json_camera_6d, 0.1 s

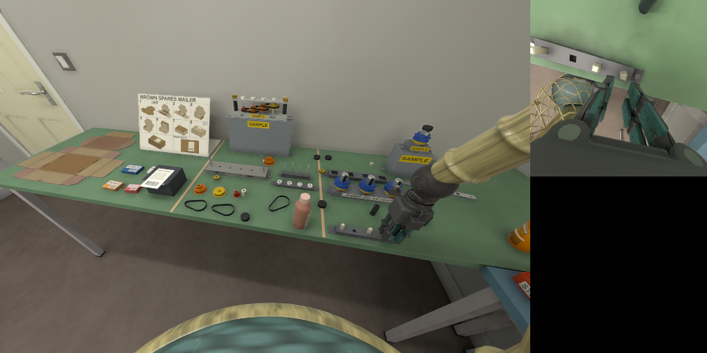R 412 188 581, 0 76 65, 98 12 -15, 26. Base. Camera 1455, 0 -76 -65
{"arm": {"position": [0.412, 0.188, 0.581], "rotation": [0.191, -0.634, 0.750, 0.982, 0.121, -0.148], "gripper": 0.026}, "base": [0.000, 0.000, 0.000]}

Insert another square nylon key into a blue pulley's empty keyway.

{"arm": {"position": [0.413, 0.195, 0.587], "rotation": [0.191, -0.634, 0.750, 0.982, 0.122, -0.147], "gripper": 0.026}, "base": [0.000, 0.000, 0.000]}
